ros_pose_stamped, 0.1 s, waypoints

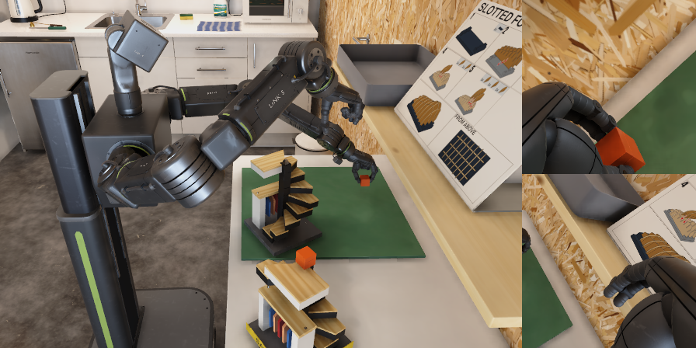R 551 -202 1180, 13 6 -99, 90 42 14, 60, tips 12 3 104, 19 76 105, 5 75 105, -8 33 55, -18 33 50. L 758 131 817, 21 -1 -98, -97 8 -21, 23, tips 13 -19 104, 19 -54 105, 5 -54 105, -9 -35 48, -18 -35 43. Base. Camera 318 -1010 1561, 6 85 -53, 100 -7 1
right_pose: {position: {x: 0.5508, y: -0.2018, z: 1.1798}, orientation: {x: 0.535, y: 0.842, z: 0.060, w: 0.037}}
right_gripper: {position: 0.0598}
right_thumb: {thumb_x: 0.0124, thumb_y: 0.0032, thumb_z: 0.1045}
right_index: {index_x: 0.0194, index_y: 0.0760, index_z: 0.1049}
right_middle: {middle_x: 0.0047, middle_y: 0.0753, middle_z: 0.1049}
right_ring: {ring_x: -0.0082, ring_y: 0.0334, ring_z: 0.0551}
right_little: {little_x: -0.0175, little_y: 0.0326, little_z: 0.0499}
left_pose: {position: {x: 0.7576, y: 0.1311, z: 0.8171}, orientation: {x: -0.675, y: 0.731, z: -0.076, w: 0.073}}
left_gripper: {position: 0.0230}
left_thumb: {thumb_x: 0.0128, thumb_y: -0.0188, thumb_z: 0.1044}
left_index: {index_x: 0.0193, index_y: -0.0542, index_z: 0.1055}
left_middle: {middle_x: 0.0048, middle_y: -0.0545, middle_z: 0.1050}
left_ring: {ring_x: -0.0086, ring_y: -0.0349, ring_z: 0.0477}
left_little: {little_x: -0.0182, little_y: -0.0349, little_z: 0.0433}
base: {forward: 0.0000, left: 0.0000, turn_left: 0.000}

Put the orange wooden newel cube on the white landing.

right_pose: {position: {x: 0.5505, y: -0.2012, z: 1.1801}, orientation: {x: 0.535, y: 0.842, z: 0.060, w: 0.038}}
right_gripper: {position: 0.0611}
right_thumb: {thumb_x: 0.0122, thumb_y: 0.0014, thumb_z: 0.1042}
right_index: {index_x: 0.0194, index_y: 0.0760, index_z: 0.1048}
right_middle: {middle_x: 0.0047, middle_y: 0.0754, middle_z: 0.1049}
right_ring: {ring_x: -0.0082, ring_y: 0.0336, ring_z: 0.0547}
right_little: {little_x: -0.0176, little_y: 0.0326, little_z: 0.0498}
left_pose: {position: {x: 0.6950, y: 0.0953, z: 0.8771}, orientation: {x: -0.597, y: 0.798, z: -0.066, w: 0.051}}
left_gripper: {position: 0.0084}
left_thumb: {thumb_x: 0.0147, thumb_y: -0.0400, thumb_z: 0.0985}
left_index: {index_x: 0.0182, index_y: -0.0439, index_z: 0.1022}
left_middle: {middle_x: 0.0045, middle_y: -0.0455, middle_z: 0.1011}
left_ring: {ring_x: -0.0084, ring_y: -0.0346, ring_z: 0.0481}
left_little: {little_x: -0.0178, little_y: -0.0342, little_z: 0.0439}
base: {forward: 0.0003, left: -0.0002, turn_left: 0.001}
